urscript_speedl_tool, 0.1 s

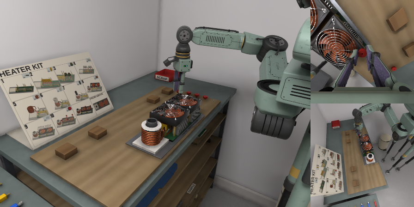R 129 384 998, 0 100 0, -29 0 96, 22. Base. Camera 514, 2 42 91, 100 -4 0

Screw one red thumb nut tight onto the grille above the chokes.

speedl(in_tool([0.000, 0.000, 0.000, 0.00, 0.00, -0.15]), a=5)
rq_move(187)
set_base([0.000, 0.000, 0.00])
